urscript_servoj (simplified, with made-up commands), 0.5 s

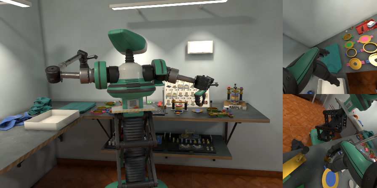R joints -49 63 58 82 101 -114 -133, 184 -587 89, 1 0 -100, -31 95 -1, 17, tips 14 28 124, 24 61 126, 6 59 125, -10 41 57, -22 42 51. L joints 83 94 -48 130 87 -83 37, 398 332 336, 0 1 -100, -100 -1 0, 96, tips 15 12 123, 21 -106 124, 4 -106 125, -13 -107 122, -28 -104 102. Torso joints 263. Base. Camera -1461 141 523, 97 -14 -19, -15 -99 -3
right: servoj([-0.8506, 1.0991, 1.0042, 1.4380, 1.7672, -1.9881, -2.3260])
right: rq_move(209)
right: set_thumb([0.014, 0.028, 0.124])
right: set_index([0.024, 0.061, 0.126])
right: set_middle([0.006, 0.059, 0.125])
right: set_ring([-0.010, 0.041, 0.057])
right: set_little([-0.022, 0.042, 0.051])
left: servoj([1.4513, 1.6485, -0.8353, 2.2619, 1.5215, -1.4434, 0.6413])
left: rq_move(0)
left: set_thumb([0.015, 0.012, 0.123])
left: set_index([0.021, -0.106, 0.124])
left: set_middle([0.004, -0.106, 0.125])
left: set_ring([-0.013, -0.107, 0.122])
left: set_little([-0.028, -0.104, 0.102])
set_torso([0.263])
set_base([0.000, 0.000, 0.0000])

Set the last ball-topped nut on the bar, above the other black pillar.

right: servoj([-0.8691, 1.4596, 0.8630, 1.5069, 1.8944, -1.9802, -2.4956])
right: rq_move(249)
right: set_thumb([0.015, 0.036, 0.122])
right: set_index([0.023, 0.056, 0.124])
right: set_middle([0.006, 0.056, 0.124])
right: set_ring([-0.011, 0.043, 0.056])
left: servoj([1.4516, 1.6499, -0.8352, 2.2624, 1.5223, -1.4425, 0.6408])
set_base([0.000, 0.000, -0.0002])
